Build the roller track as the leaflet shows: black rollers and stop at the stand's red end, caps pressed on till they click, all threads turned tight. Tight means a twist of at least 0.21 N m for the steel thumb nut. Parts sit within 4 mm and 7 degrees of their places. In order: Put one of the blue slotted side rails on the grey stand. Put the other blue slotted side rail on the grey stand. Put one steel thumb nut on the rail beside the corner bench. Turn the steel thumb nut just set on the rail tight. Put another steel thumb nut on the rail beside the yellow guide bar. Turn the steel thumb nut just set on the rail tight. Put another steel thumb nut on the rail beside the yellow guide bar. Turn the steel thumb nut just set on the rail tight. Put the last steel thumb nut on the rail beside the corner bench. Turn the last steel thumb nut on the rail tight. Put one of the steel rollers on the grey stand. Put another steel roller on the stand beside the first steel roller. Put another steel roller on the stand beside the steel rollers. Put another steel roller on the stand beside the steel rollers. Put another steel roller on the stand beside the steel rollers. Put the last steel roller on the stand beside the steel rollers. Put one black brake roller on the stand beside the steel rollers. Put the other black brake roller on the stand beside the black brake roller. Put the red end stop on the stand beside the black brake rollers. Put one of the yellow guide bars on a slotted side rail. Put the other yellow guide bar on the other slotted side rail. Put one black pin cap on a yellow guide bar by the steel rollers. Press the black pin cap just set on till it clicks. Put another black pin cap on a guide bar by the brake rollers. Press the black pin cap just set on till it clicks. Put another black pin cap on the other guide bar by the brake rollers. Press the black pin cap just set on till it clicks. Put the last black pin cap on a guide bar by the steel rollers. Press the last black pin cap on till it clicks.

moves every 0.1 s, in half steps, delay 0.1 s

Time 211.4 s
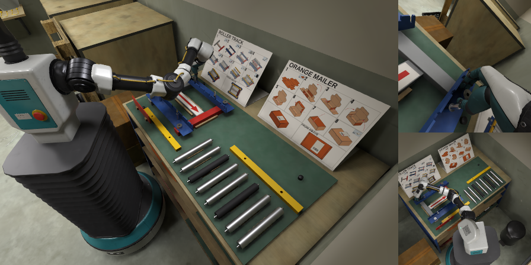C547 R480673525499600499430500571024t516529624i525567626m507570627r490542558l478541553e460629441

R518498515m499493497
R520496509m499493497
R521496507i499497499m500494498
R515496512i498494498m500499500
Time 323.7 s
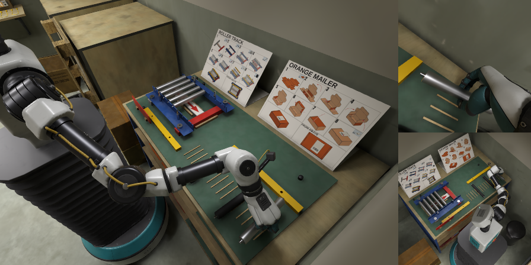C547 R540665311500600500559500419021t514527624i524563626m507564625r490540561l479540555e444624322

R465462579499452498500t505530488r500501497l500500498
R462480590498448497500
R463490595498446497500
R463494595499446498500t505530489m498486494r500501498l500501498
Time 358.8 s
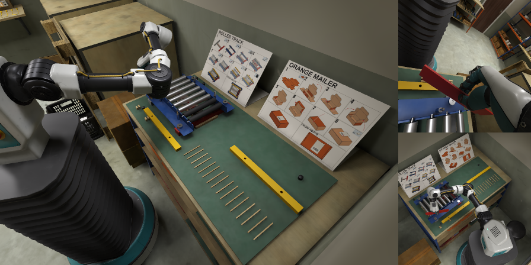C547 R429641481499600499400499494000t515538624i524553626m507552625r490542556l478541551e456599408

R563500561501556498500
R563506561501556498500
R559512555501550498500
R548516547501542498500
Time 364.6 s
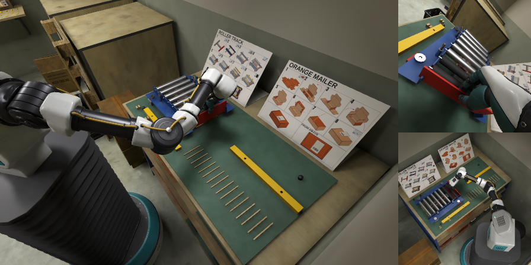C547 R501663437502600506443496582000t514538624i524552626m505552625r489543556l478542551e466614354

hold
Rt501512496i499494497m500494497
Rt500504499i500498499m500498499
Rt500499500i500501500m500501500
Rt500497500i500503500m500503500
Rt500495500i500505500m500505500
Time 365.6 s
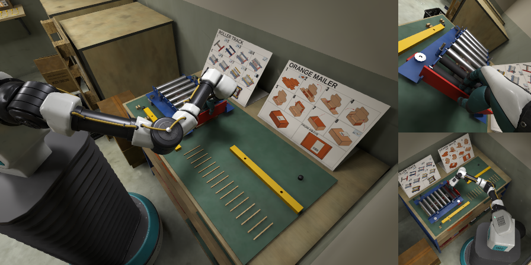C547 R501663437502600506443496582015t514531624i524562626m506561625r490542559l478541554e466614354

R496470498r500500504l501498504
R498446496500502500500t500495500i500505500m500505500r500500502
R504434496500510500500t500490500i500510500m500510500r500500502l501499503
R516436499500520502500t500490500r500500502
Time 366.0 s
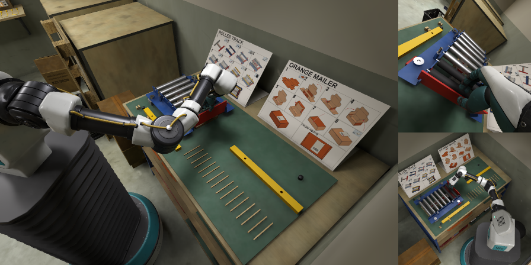C547 R501656437502600506444496583018t515531624i524563626m506563625r490541564l478539558e467610353

R532458501500534502500r500500502l501500502
R542486501498544502500r500499501
R546502502498548502500r500499501
R550504504498550502500
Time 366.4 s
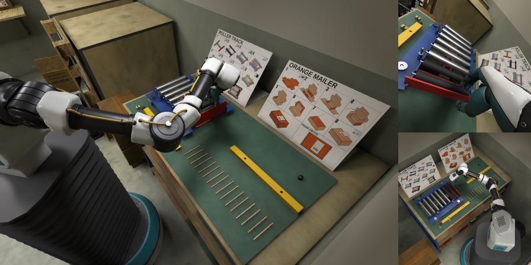C547 R509650437502600504468496595033t515522624i524571626m506571626r490541566l479539560e469605350

R548502504498550502500
R548500504498550502500
R548500504498550502500
R548502502500550500500
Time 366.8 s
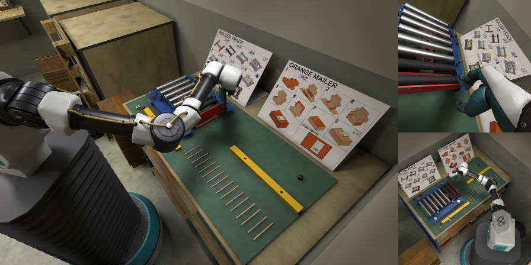C547 R520651438501600502504498600034t515522624i524571626m506571626r490540566l479539560e469607351

R548502502498550500500
R548502502498550502500
R546500506498548502500
R540500503498542500500
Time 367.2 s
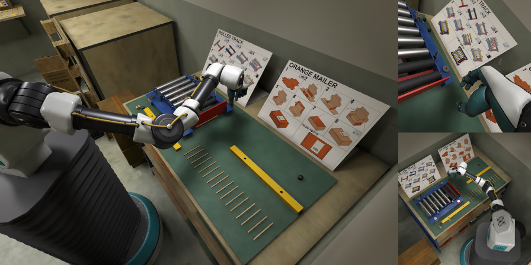C547 R531652438500600501541499591034t515522624i524571626m506571626r490540566l479539560e466612358

R522500502498526500500
R504498498
hold
hold
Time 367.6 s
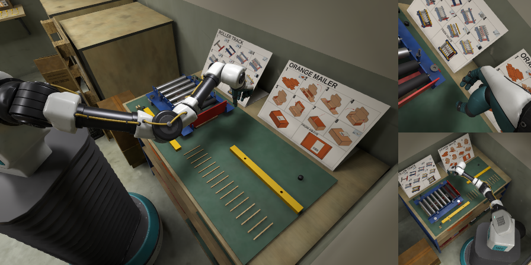C547 R536653439499600500555501584034t515522624i524571626m506571626r490540566l479539560e464615365

hold
hold
B500500496
B500500484
B499500468
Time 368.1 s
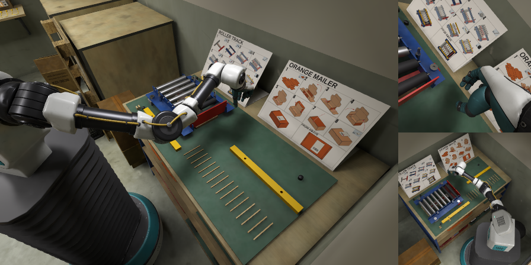C547 R536653437500600500555501583034t515522624i524571626m506571626r490540566l479539560e464615364

B499500453
B499501442
B499501435
B499501433
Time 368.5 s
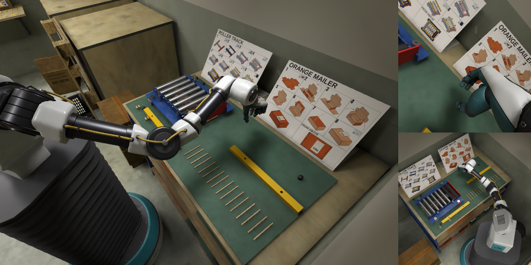C547 R546653407500600500567501574034t515522624i524571626m506571626r490540566l479539560e464615348

B499500435
B499500442
B499500454
B499500469
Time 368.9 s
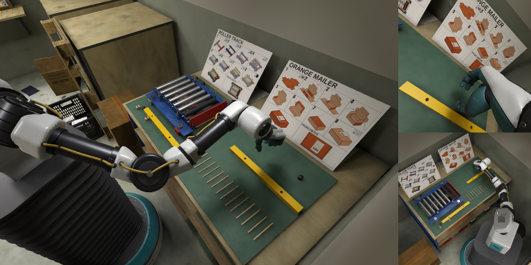C547 R551653368499600500580500560034t515522624i524571626m506571626r490540566l479539560e460615325

B499500486
hold
hold
hold
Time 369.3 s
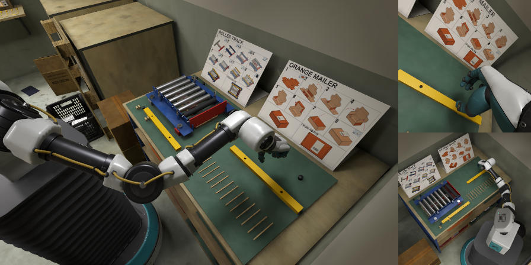C547 R551652360500600500582500557034t515522624i524571626m506571626r490540566l479539560e457615318

hold
hold
R495526497
R493558498
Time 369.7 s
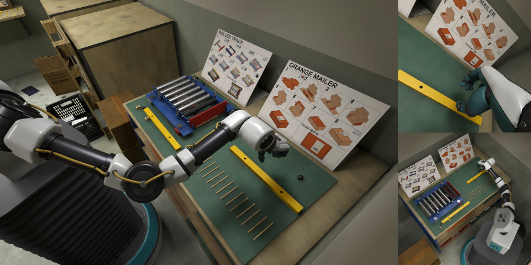C547 R551653360500600500582500557034t515522624i524571626m506571626r490540566l479539560e457615318

R494578500
R496584499
R496580499499502498500
R496572499
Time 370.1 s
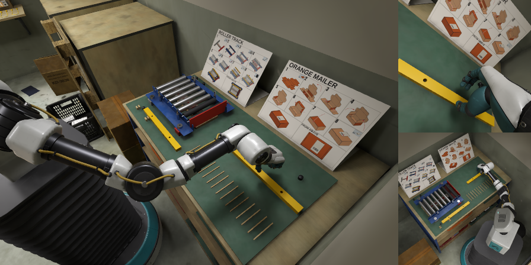C547 R551671360499600500582501557034t515522624i524571626m506571626r490540566l479539560e455620321

R496552499
R496532499t500505500i500494500m500495500
R496514499
R496506499t500505500i500494500m500494500
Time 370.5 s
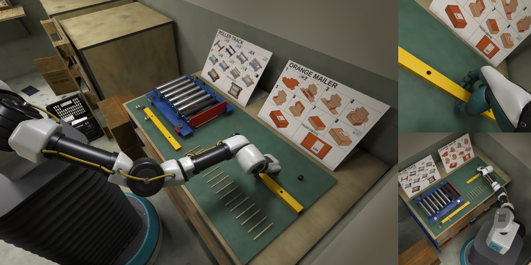C547 R551682360500600500583500556029t515524624i524568626m506569626r490540566l479539560e454624327

Rt500502500i500499500m500494500
Rt500505499i499496499m500497499
Rt502517495i498491497m500493497r500500498l500500498
Rt503529490i498486495m499488494r500500497
R496490499t503532488i498484495m499486494l501500497
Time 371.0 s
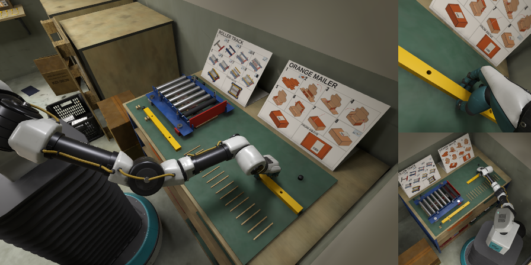C547 R551683360500600500582500557024t515526624i524565625m506565625r490540566l479539560e454624328

R496464499i498484495m499486494r500500497l501501497
R496432499r500500497
R492404502l500500497
R487392511r500500497l500500498
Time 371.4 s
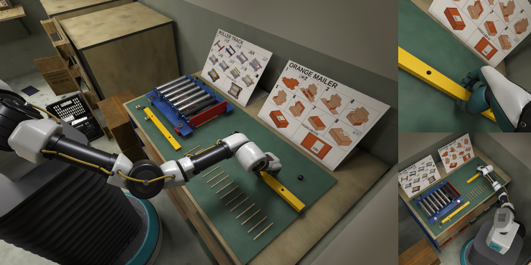C547 R551676360500600499583500556022t515528624i524564625m506565625r490540562l479540556e454623324

R467408536500502500500
R446440561r500501497l500501498
R430468579501502502500
R426482586501504502500
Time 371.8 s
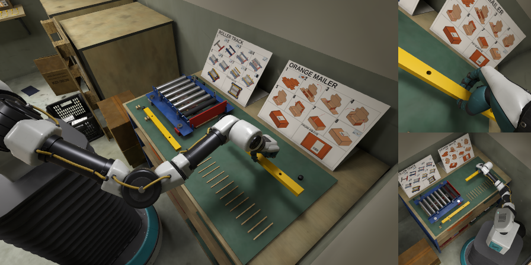C547 R545659367500600499583500556022t515528624i524564625m506565625r490540559l479540554e454621317

R426490586r500501498l500501498
R426488586502502499500
R426488586502504499500
R426488586500504500500r500502499l500501500
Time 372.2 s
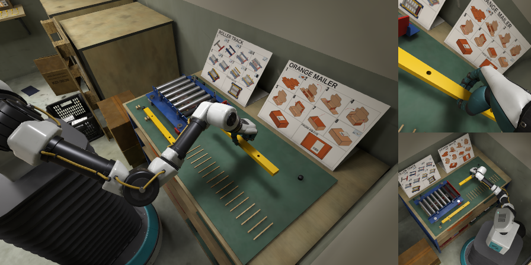C547 R529657386500600500584500554022t515528624i524564625m506565625r490541557l478541551e449630323

R427488588
R427488588500502500500
R426490586500504500500
R426488586
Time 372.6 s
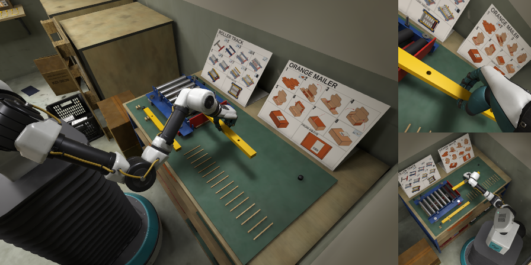C547 R514655404500600500586500551022t515528624i524564625m506565625r490543556l478542551e440640341

R426488586500502500500
R426488586500504500500
R425490587
R428490584500504500500
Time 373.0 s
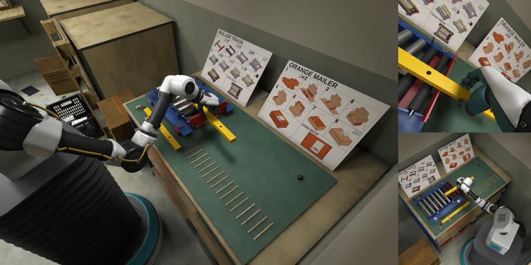C547 R499654423500600500587500549022t514528624i524564625m506565625r490543556l478542551e427644363

R434488577
R445490564500502500500
R466492538
hold
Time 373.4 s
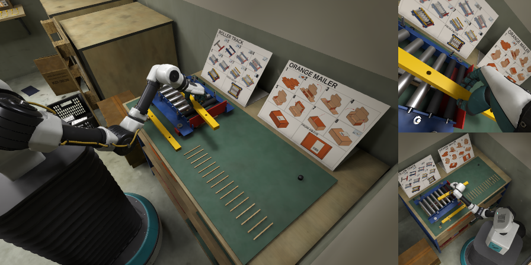C547 R485652439500600500588500547022t514528624i524564625m506565625r490543556l478542551e414643380

hold
R499496498
hold
B497507506
